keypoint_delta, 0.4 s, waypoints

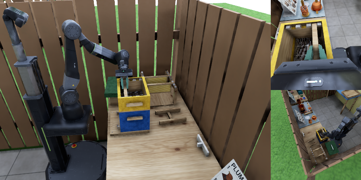R -85 649 1102, 7 71 -70, -100 0 -10, 19. Base. Camera 948, -1 52 85, 100 3 0

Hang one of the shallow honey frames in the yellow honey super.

R500500500511500501489500499 B500500500
